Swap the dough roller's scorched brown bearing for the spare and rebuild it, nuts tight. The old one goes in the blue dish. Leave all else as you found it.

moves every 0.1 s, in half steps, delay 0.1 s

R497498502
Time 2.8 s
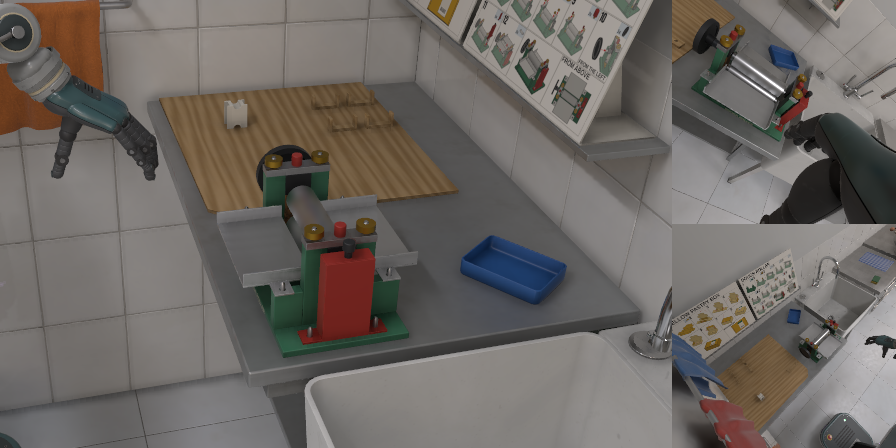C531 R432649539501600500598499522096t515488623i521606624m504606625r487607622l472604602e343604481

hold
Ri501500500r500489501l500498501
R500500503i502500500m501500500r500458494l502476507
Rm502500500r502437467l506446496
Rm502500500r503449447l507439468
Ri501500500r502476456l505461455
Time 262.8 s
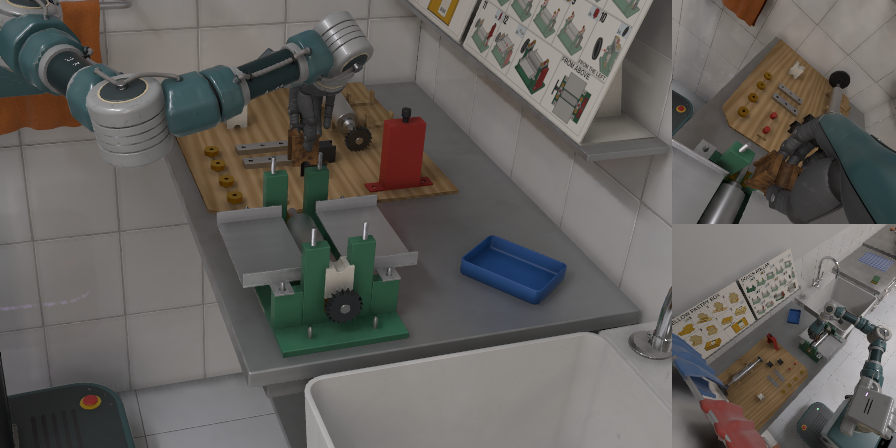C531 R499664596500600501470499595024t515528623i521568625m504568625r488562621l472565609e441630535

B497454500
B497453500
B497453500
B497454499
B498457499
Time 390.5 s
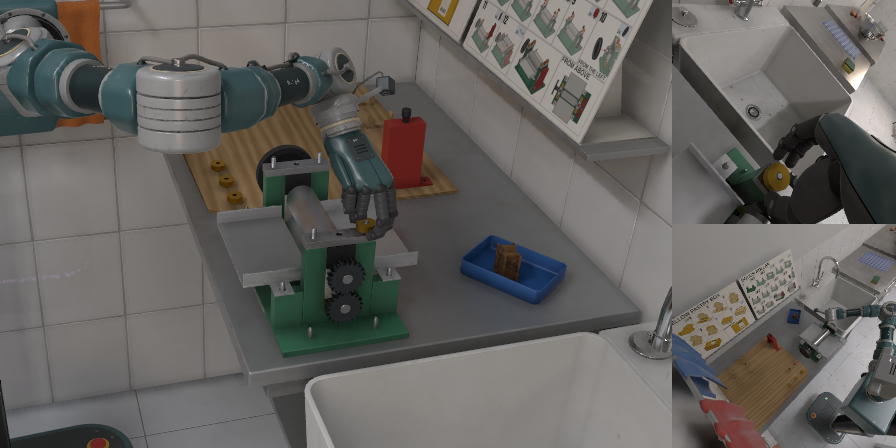C531 R523676555500600500565500424034t514522624i524570625m506570625r490541561l478540555e460613509

R497498502502388499500t501501500r500500502l500500502
R497498502502388499500r500500502
R497498502502390499500
R498498504503398498500r500499501l501500501
R500496503503406498500r500499501
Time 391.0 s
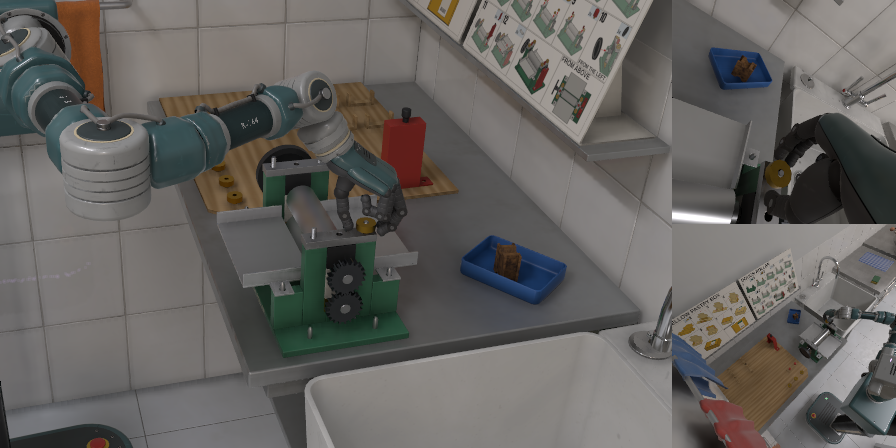C531 R523676555499600499599501510033t515522624i524571625m506570625r490541564l478540558e442625493

R500496503503410498500r500499501
R498498501504410499500l500499501
R498498501504410499500r500500501
R498496501503408500500
R497498502502404499500
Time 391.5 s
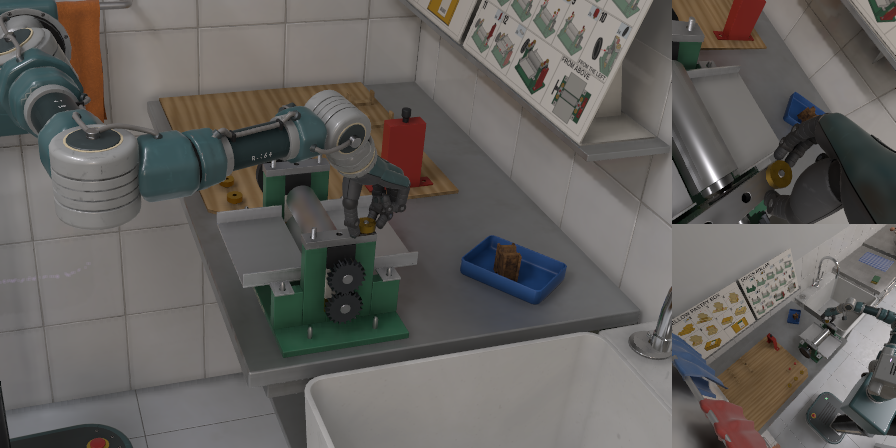C531 R523677555499600499562501579033t515522624i524571625m506570625r490540566l478539560e439627492

R498496504502400499500
R498498504502394499500e576472552
R497498502500390500500
R497496502500388500500
R496498501500388500500e581486579
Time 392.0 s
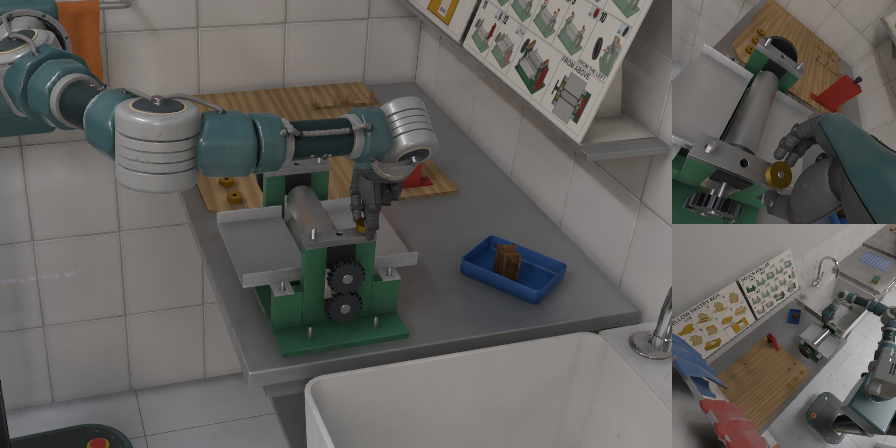C531 R523676555500600500475501597033t515522624i524571625m506570625r490540566l478539560e455621502

R496498501500388500500
R496498501500388500500e565488581
R496500501498386501500e558484581
R497500500497386500500
R496498498497388500500e532488554
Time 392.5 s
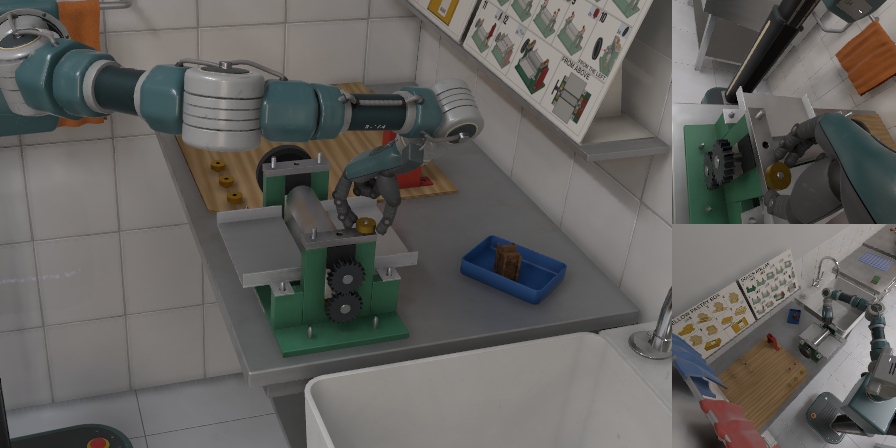C531 R522676556500600501405500532033t515522624i524571625m506570625r490540566l478539560e472617521

R496498498497416500500
R496498498497458500500
hold
hold
hold
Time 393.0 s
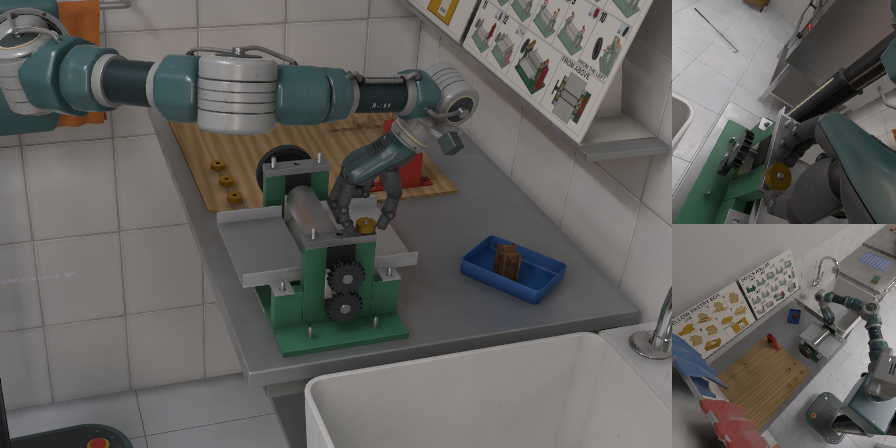C531 R522676555500600501401500484033t515522624i524571625m506570625r490540566l478539560e475616528

hold
Rt500502500i500498500m500497500
Rt500504500i500496500m500496500
Rm500496500
Rt500504500i500496500m500496500
Rt500498500i500496500m500496500
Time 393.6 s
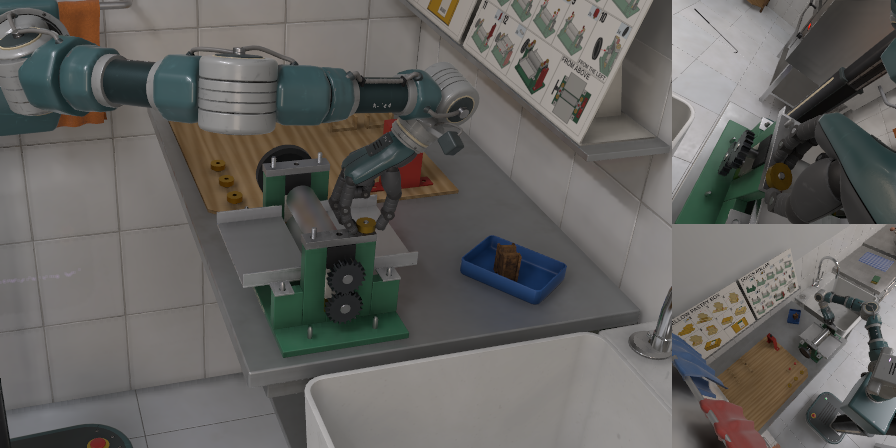C531 R522676555500600500401500484027t515525624i524567625m506567625r490540566l478539560e476616528

Rt500498500i500496500m500496500
Ri500496500m500501500
Ri500496500m500501500
Rt501505499i500499499m500497499
Rt501512498i499496499m500493498r500500497l501501498
R498498501500506500500t501514497i499495498m500493498
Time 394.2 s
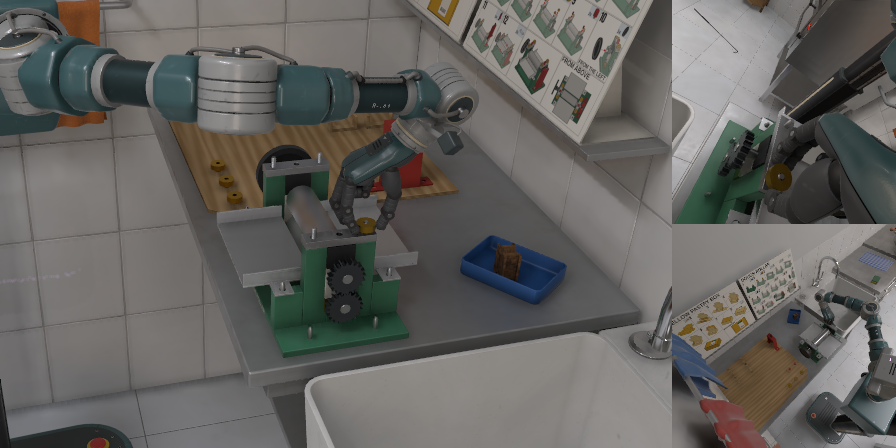C531 R522676555500600500401500485024t515524624i524563625m506564625r490540566l478539560e476616528

R498498501500528500500t501515497i499493498m499492498r500500497l501501497
R497498502500556500500t502516495i498491497m499491496r500500497
R497500502499588498500t502517495i498490497m499490496r500500497l500500498e485508471
R497500502499608498500t503519495m500490496r500500497l500500498
R497498502500618500500t502517495r500500497l500500498
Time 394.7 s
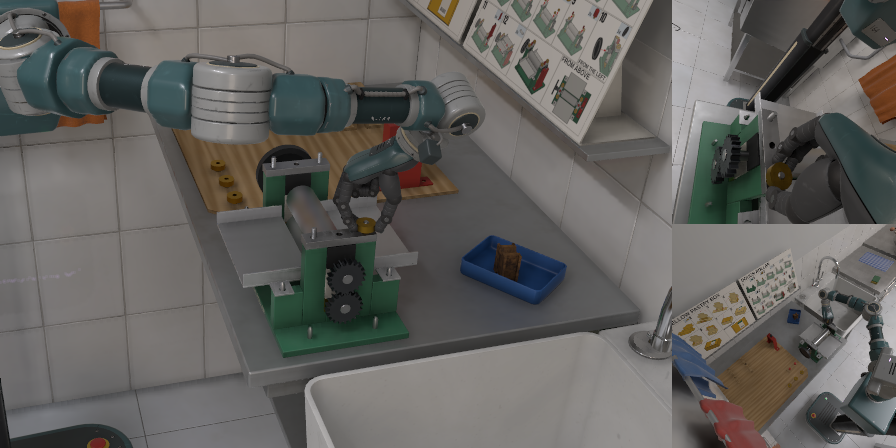C531 R522676555500600499405500530021t515527624i524563625m506563625r490540561l479540556e474617525

R498498501500620500500t502520494i498489496l500501498e445508426
R498498501500620500500t503523493i498488496m499488495r500501497l500501498
R498498501500620497500t503525492i498486495m499487494l500501498
R497498500500618497500l500501498
R497498500500616497500r499501499
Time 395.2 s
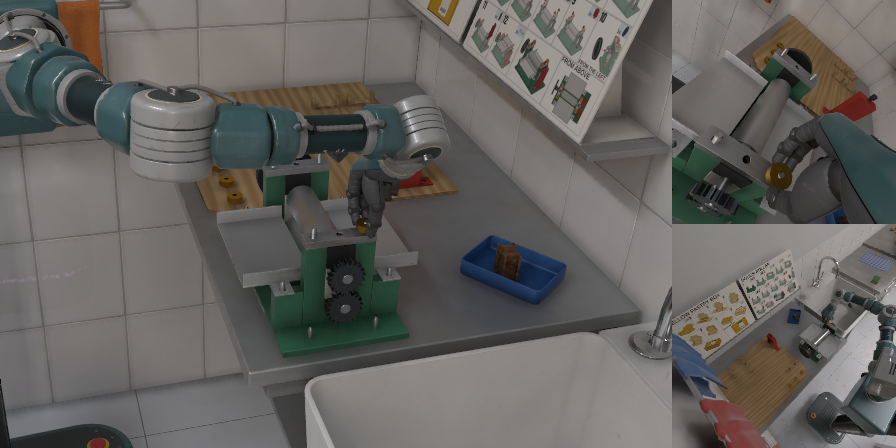C531 R523676555499600499479501598020t515527624i524563625m506563625r490541557l478541552e459620506

R498498501500610497500r499501499
R498498501500602497500
R498500501499594498500
R497500500499590498500
R497498500499588498500
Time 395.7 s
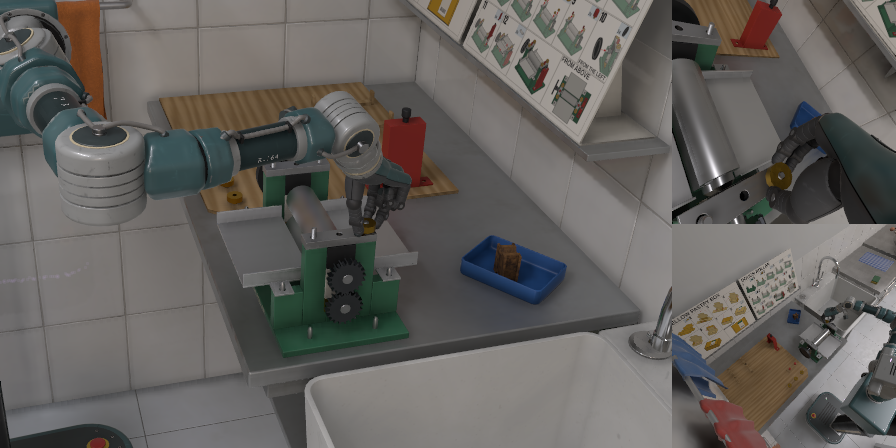C531 R523677555499600500565501576020t514527624i524563625m506563625r490542556l478542551e441626493

R497498500500588500500
R497500500500588500500
R497500500500590500500
R497500500497598500500
R497500500498606501500e558464536
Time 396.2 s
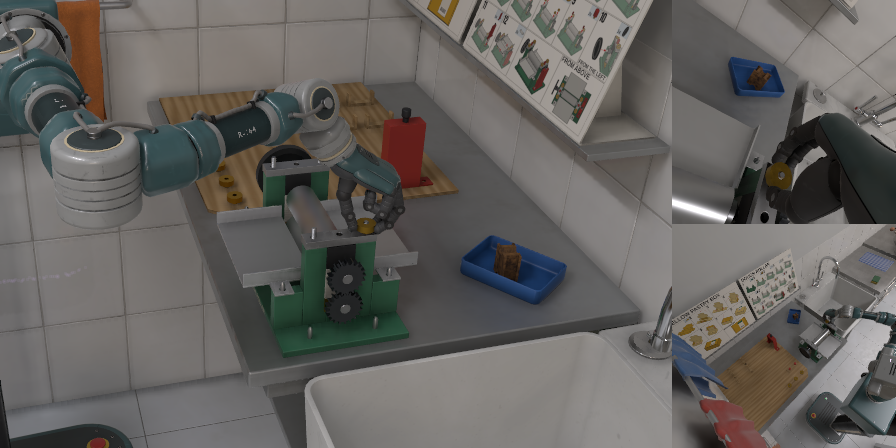C531 R523676555499600501600500508020t515527624i524563625m506563625r490542556l478542551e439627492

R497500500498614501500
R497498500498618501500
R497500500497620500500
R494500499497620500500e579466578
R494498499498620501500
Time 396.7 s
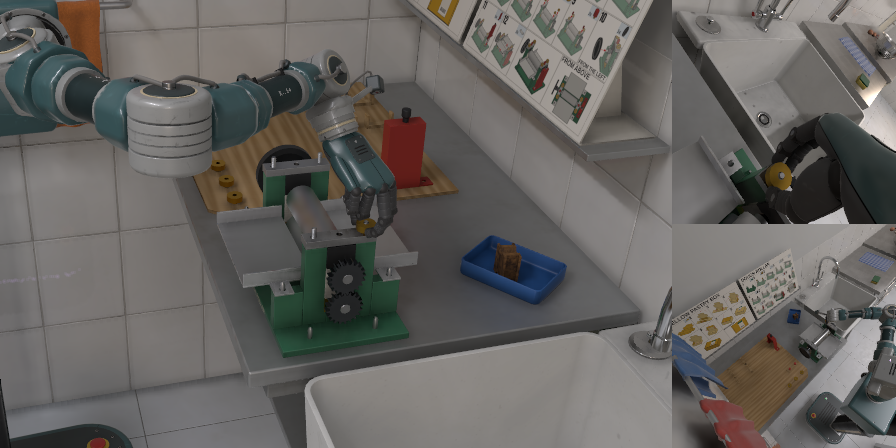C531 R523676555500600501559500419020t515527624i524563625m506562624r490542556l478542551e458618505

R497498500498620501500e560480577
R496500501498620501500t502523492i498488496m500490496r500501499l500500499
R496498501498612501500t503526491i498487496m500489495e538482562
R496498501498572501500
R496498501500528500500
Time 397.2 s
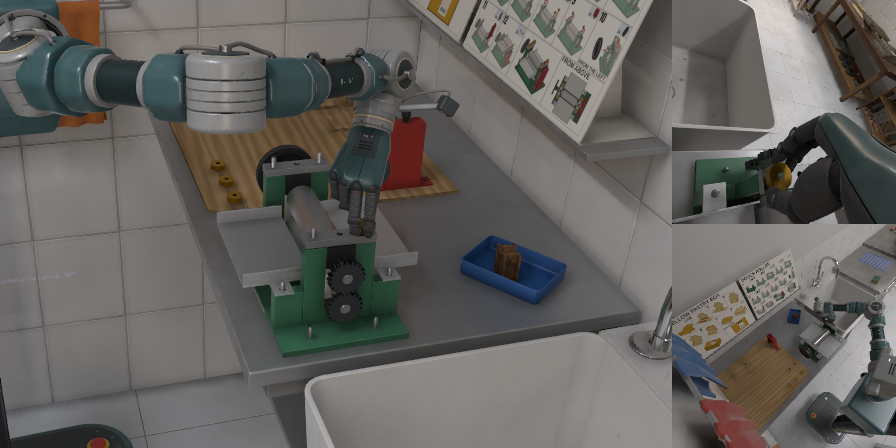C531 R523676555500600500463500407020t514527624i524562625m506562625r490543556l478542551e472613523

Rt503522493i498489496m499489496
Rt503519495i498491497m499491497
R496498501500500500500t502515496i498493498m500493498
Rt501505499i499498499m500498499
Rt500500499i500501500m501501500
Rt500499500m500501500
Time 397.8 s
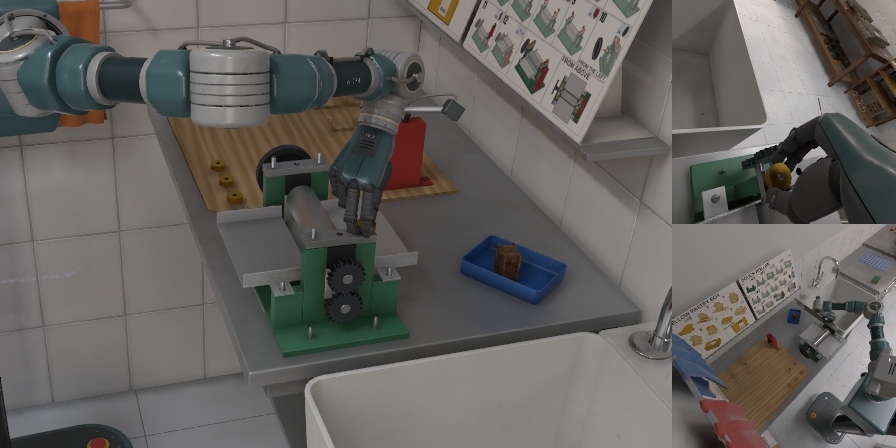C531 R522676555500600500458500409022t514525624i524563625m506563625r490543556l478542551e473612525

Rt500499500i500502500m500502500
Rt500499500i500502500m500503499
Rt500496500i500507500m500507500r500499502l500499501
Rt500494500i500508500m500508500
Rt501497500r500500505l500499504
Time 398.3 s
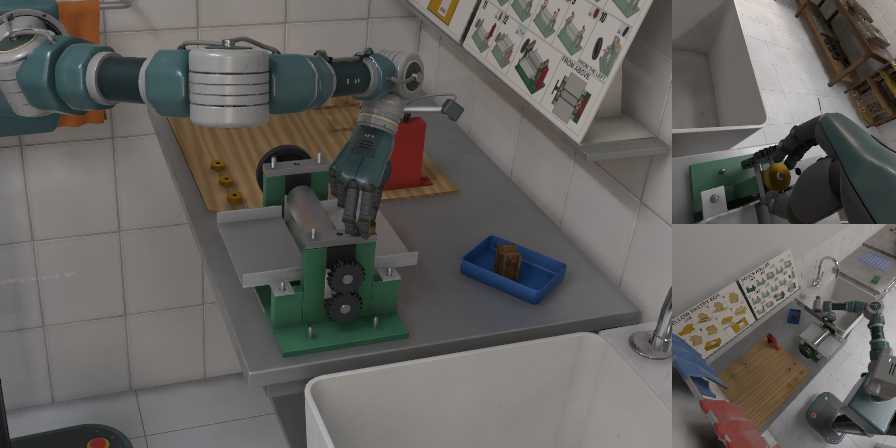C531 R522676555500600500458500409031t514522624i524568625m506568625r490542557l478541551e473612525

Rr500499503l501497505
Rt501501500r500499507l501499506
R498498501l501500503
R498494501r500499505l501501503
R498478501r500500502e498488501
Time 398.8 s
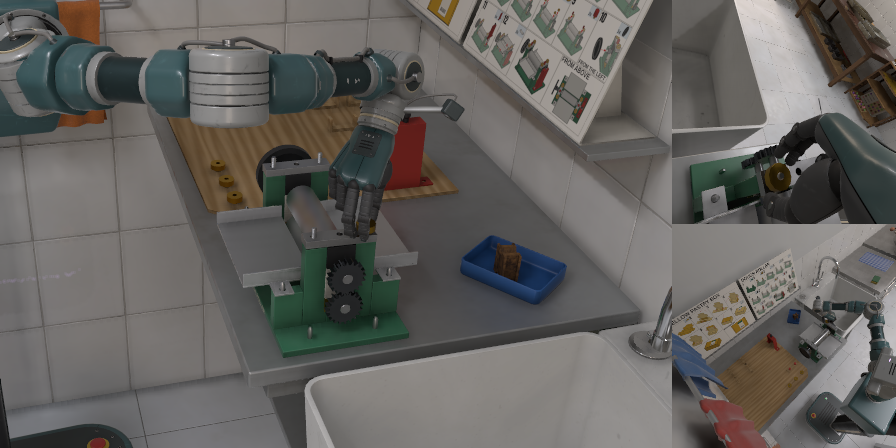C531 R522676555500600500458500409038t515520624i524573625m506573625r490541564l478540557e473612525

R494460505500498500500e496480501
R482452526499482498500l500499501e494474502
R466458554499462498500e495470506
R451474584500440500500e498456520
R440492605500426500500e502458529
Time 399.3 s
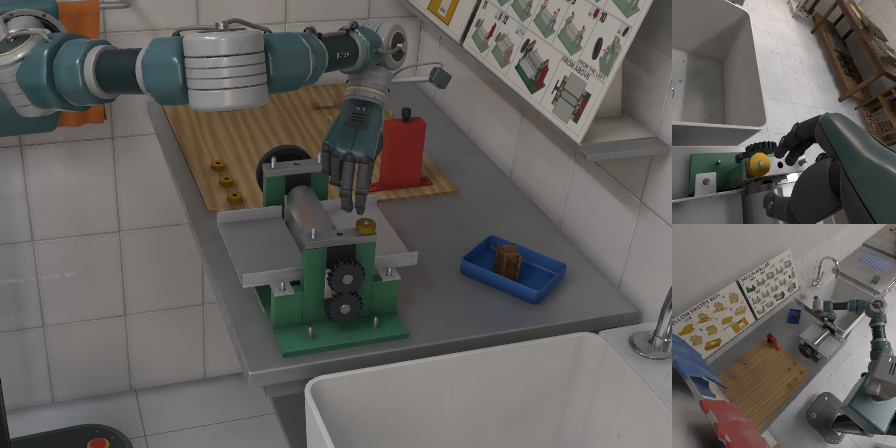C531 R519667562501600500475500403038t515520624i524573625m506573625r490541566l479539560e472607526

R434502614500418500500e507470532
R433504616500416500500e512480539
R434504614501416502500e514482545
R433504616501416502500e515484549
R433504616501416502500e515484555
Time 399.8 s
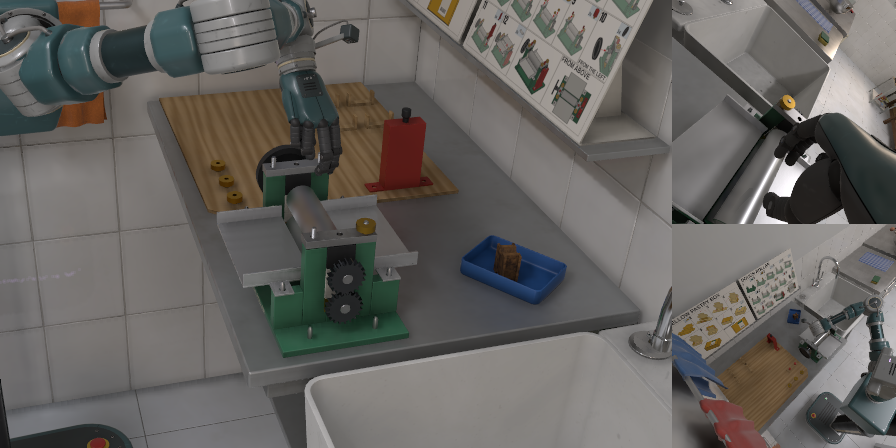C531 R503668591501600500547499412038t515520624i524573625m506573625r490541566l479539560e474598536

R433504616500416500500e514486557
R434504614500416500500e513488559
R434508614503416500500e511492560
R436518613503418500500e515508559
R436530610501420502500e519524561
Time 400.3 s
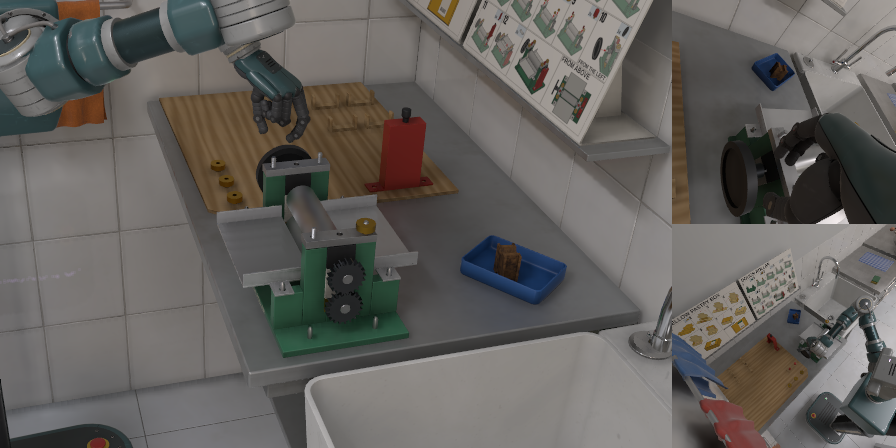C531 R486670621501600500594499467038t515520624i524573625m506573625r490541566l479539560e478594552

R440548605501424502500e520534565
R445562601503428500500e520538565
R446572597503430500500e518544565
R446572597501430502500e513548566
R446572597501430502500e509550564
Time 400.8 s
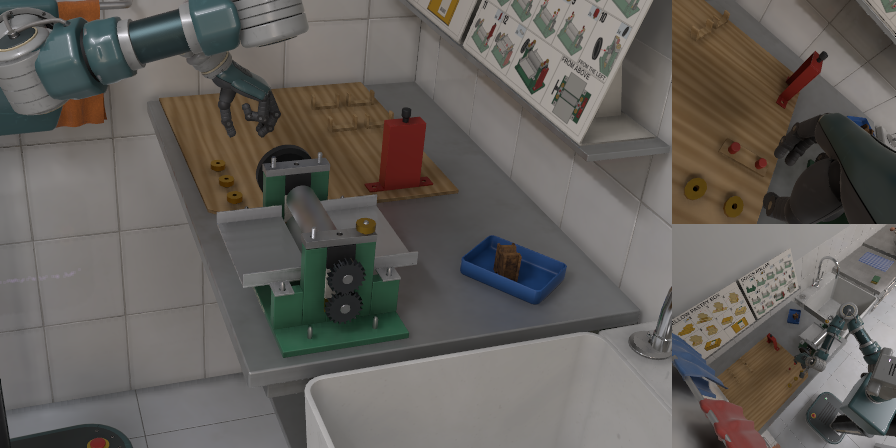C531 R472684647501600499595499533038t515520624i524573625m506573625r490541566l479539560e483602570

R448570596503430500500e505548562
R450566589503436500500e505560555
R457560579502444499500e504562545
R468546560503456500500e502562529
R480532543503470500500e504552512
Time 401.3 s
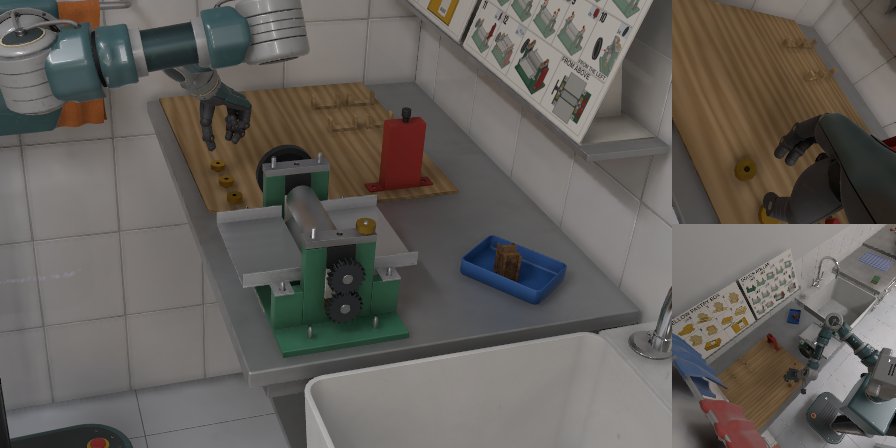C531 R459701670501600499562500578038t515520624i524573625m506573625r490541566l479539560e484615586

R492516522503486500500e502536503
Re504518495
hold
hold
R498500501
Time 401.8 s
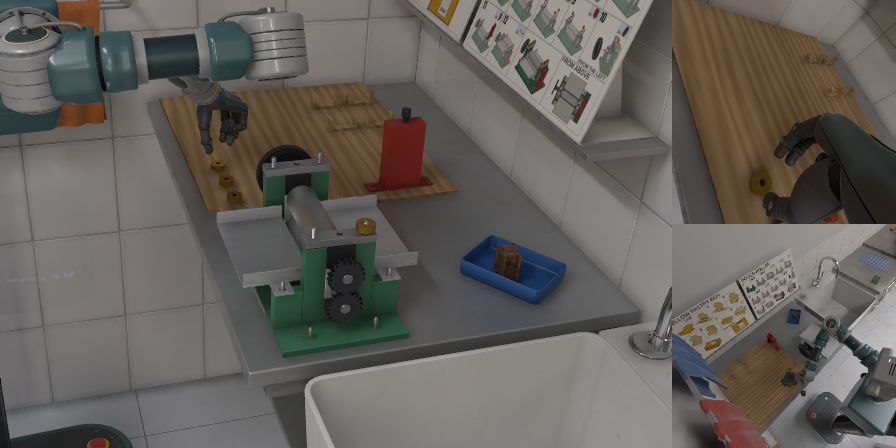C531 R458704674501600500554499584038t515520624i524573625m506573625r490541566l479539560e485622588

hold
R497508502
R497520502
R498532501
R498540501
R497542500e501554494
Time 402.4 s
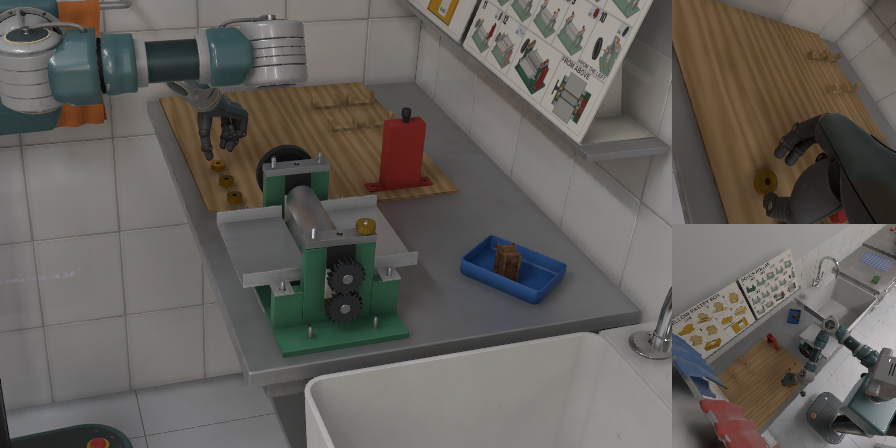C531 R458708674501600500554499584038t515520624i524573625m506573625r490541566l479539560e485625588

R497536500e501554489
R500526500e499534496
Re498514501
hold
R496500501
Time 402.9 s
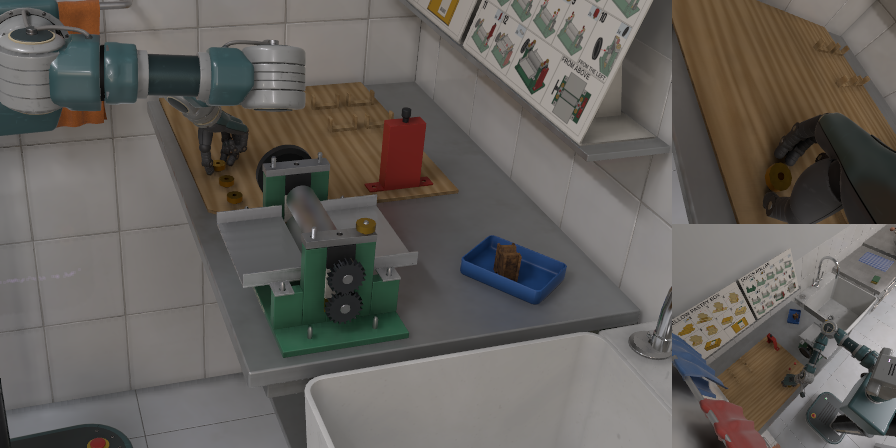C531 R458715674501600500554499584038t515520624i524573625m506573625r490541566l479539560e485635587

hold
Rt500505500i500496500m500496500
hold
R497500500i500496500m500495500
Rt500504500i500496500m500495500
Rt500504500i500496500
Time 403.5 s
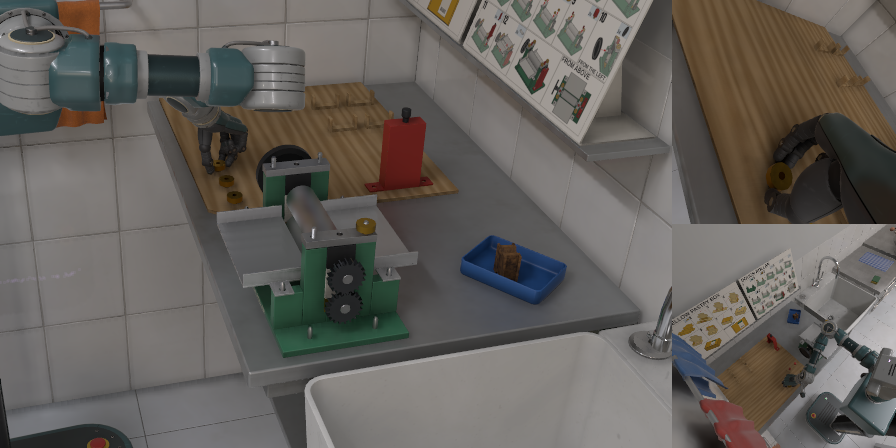C531 R458715674501600500554499584029t515524624i524569625m506568625r490541566l479539560e485635587

Ri500496500m500495500
Rt500501500i500496500m500501500
Rt500499500i500496500m500501500
Rt500502500i499500500m500499500
Rt501509498i499498499m500495499r500500499l500501499
Rt501514497i499496499m500493498r500500497l501500497
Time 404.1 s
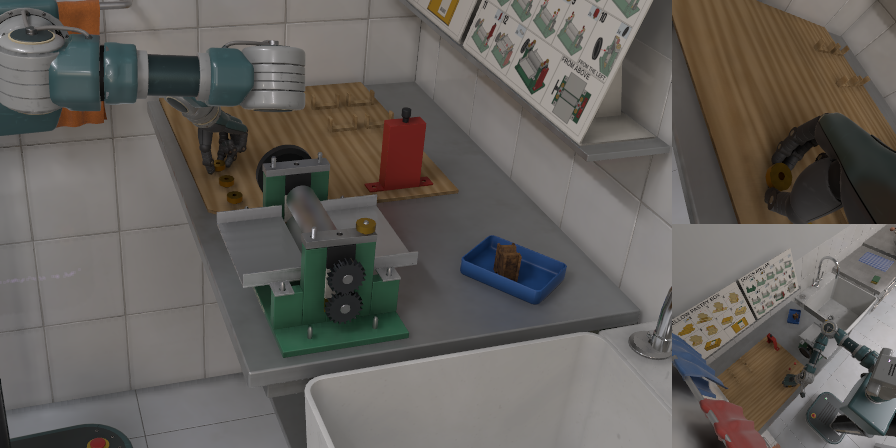C531 R458715674501600500554499584025t515525625i524564625m506566625r490541566l479539560e485635587

Rt501511497l501501497
R498494501t500512497i499495498r500500497
R498482501r500500497l501501498
R498472501i499495498m499493497l500500498
R497468502r500500497l500500498
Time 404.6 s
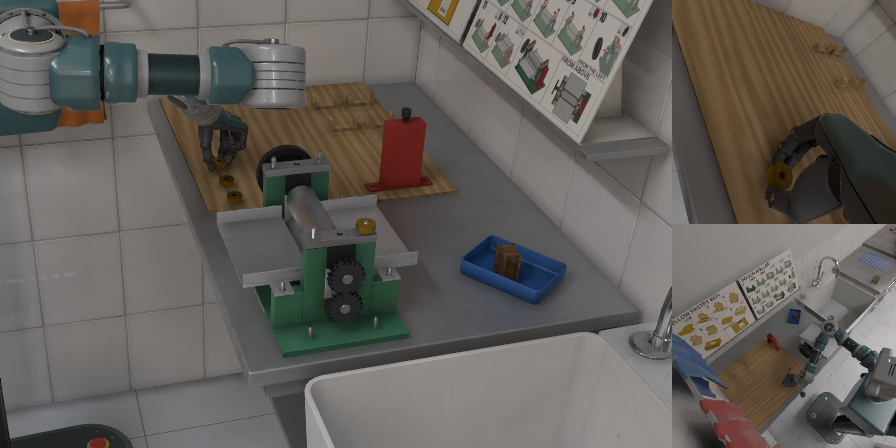C531 R458713674501600500554499584022t515527624i523564625m507565625r490541562l479540556e485634587

R497474502t501512497r500500497l500500498
Rt501513497i499494499l500501498
Rr500501497l500501498
R497500500l500501498
Rt500514496
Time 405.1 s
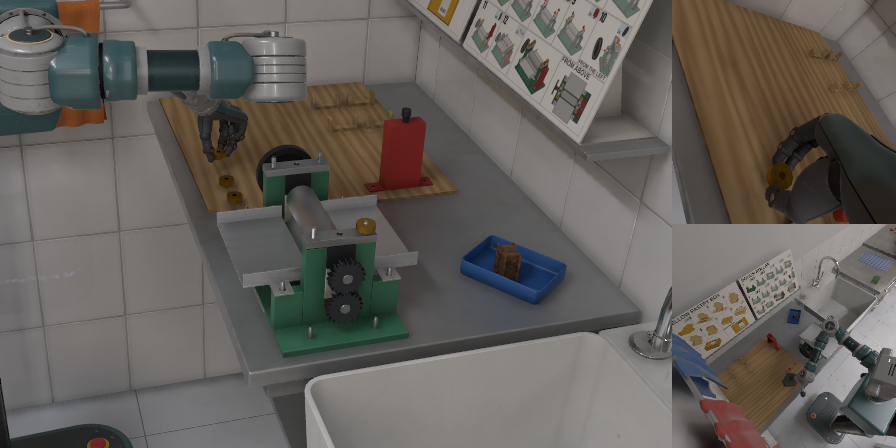C531 R458709674501600500554499584022t515528624i523564625m506565625r490541558l478541552e485631586

R501492492499498498500m500493497r500501499l500501499
R507482477499496498500m500492497
R516466455500494500500t500515496i499493498r499501499
R522450434500492503500r499501499e509446417
R528436422500490503500e503436399
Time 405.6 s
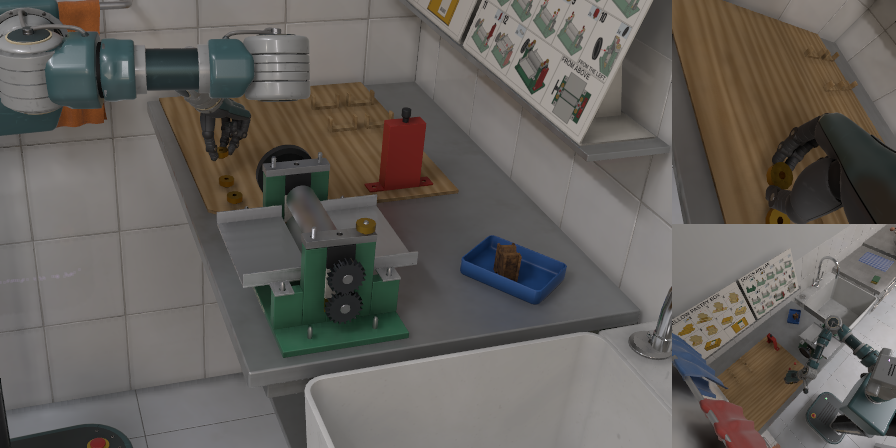C531 R460704667501600500552499586021t515528624i523564625m506565625r490542556l478542551e486628581

R531432415498486501500t500516496e495432382
R529434414500482500500e483434377
R531432415500478500500
R529434417498474501500
R531432415498470501500
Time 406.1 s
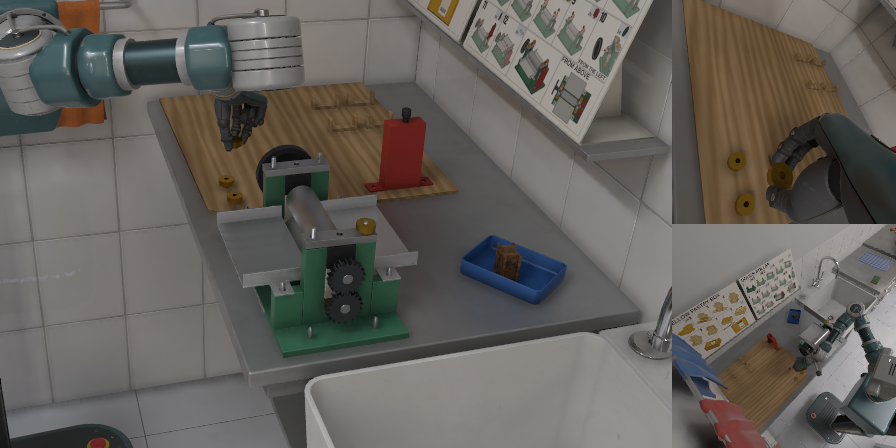C531 R468687645500600500538500592021t515528624i523564625m506565625r490543556l478542551e483611551

R531434415500466500500
R530436418500466500500
R528444422500464500500
R528456428498464501500
R526468432498462501500
